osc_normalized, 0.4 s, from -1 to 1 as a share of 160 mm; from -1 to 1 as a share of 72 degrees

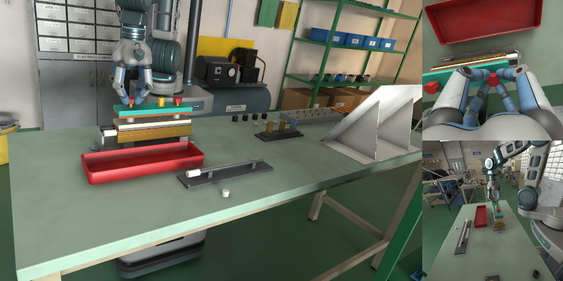R 403 -246 151, 0 0 -100, -79 -62 0, 24, tips 0 -21 157, 23 0 157, 0 23 157, -21 0 157. Base. Camera 1212 -486 404, -77 50 -40, 49 86 14

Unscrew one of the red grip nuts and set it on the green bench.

[0.002, 0.003, 0.003, 0.000, -0.001, 0.700, 0.89, 0.000, 0.019, -0.011, -0.028, 0.000, -0.020, 0.000, -0.040, -0.024, 0.040, 0.000, -0.024, 0.000, 0.000, 0.000]
